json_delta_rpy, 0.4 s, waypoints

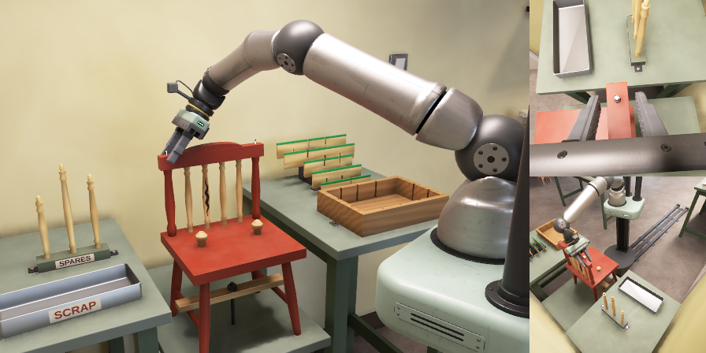R 766 104 259, 21 58 -79, 94 -34 0, 40. Base. Camera -215 820 585, 65 -70 -30, -74 -68 -1

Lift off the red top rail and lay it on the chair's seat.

{"arm": {"position": {"x": 2.2, "y": 3.6, "z": -9.6}, "rotation": {"roll": 0.0, "pitch": -0.2, "yaw": -0.1}}, "base": {"forward": -0.5, "left": 0.2, "turn_left": 0.0}}
